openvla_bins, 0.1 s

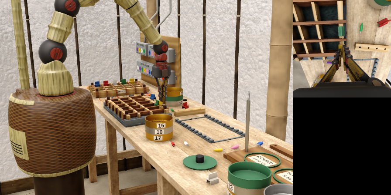R 86 0 1979, 4 97 25, 92 -13 36, 3. Base. Camera 605, -3 -97 -25

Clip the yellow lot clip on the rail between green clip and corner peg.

128 130 129 127 128 129 0 128 128 128
